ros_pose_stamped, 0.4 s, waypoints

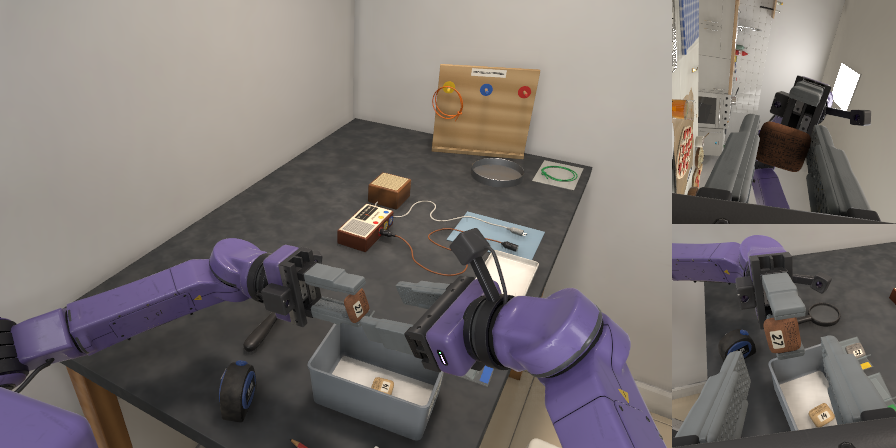R 454 -260 244, 41 82 -40, 91 -37 17, 56. L 486 -204 219, -23 -96 18, 4 17 98, 38. Camera -11 -361 655, 80 29 -53, 34 -94 0
right_pose: {position: {x: 0.4540, y: -0.2596, z: 0.2441}, orientation: {x: -0.668, y: -0.505, z: -0.489, w: 0.246}}
right_gripper: {position: 0.0560}
left_pose: {position: {x: 0.4859, y: -0.2042, z: 0.2190}, orientation: {x: 0.637, y: -0.077, z: -0.091, w: 0.761}}
left_gripper: {position: 0.0378}

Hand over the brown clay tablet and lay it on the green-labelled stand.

right_pose: {position: {x: 0.4741, y: -0.2190, z: 0.2219}, orientation: {x: -0.658, y: -0.515, z: -0.482, w: 0.263}}
right_gripper: {position: 0.0520}
left_pose: {position: {x: 0.4858, y: -0.2043, z: 0.2190}, orientation: {x: 0.637, y: -0.078, z: -0.091, w: 0.761}}
left_gripper: {position: 0.0001}
